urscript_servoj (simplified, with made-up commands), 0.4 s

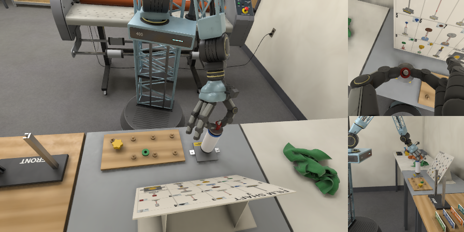R joints -17 33 19 123 50 -13 38, 650 364 200, 49 27 -83, 48 -87 0, 19, tips 0 -24 158, 30 107 170, 0 18 160, -30 107 170. Torso joints 579. Base. Camera 1073 194 701, -66 0 -75, -13 99 11
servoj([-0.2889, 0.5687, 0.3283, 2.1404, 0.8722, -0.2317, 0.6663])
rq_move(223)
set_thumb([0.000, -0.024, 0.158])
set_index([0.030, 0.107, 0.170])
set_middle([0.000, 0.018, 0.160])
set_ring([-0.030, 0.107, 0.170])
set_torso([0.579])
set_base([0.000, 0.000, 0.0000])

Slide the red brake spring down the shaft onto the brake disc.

servoj([-0.2721, 0.5858, 0.3474, 2.1395, 0.8510, -0.2479, 0.6781])
rq_move(248)
set_thumb([0.000, -0.022, 0.158])
set_index([0.030, 0.106, 0.170])
set_middle([0.000, 0.014, 0.158])
set_ring([-0.030, 0.106, 0.170])
set_base([0.000, 0.000, -0.0003])
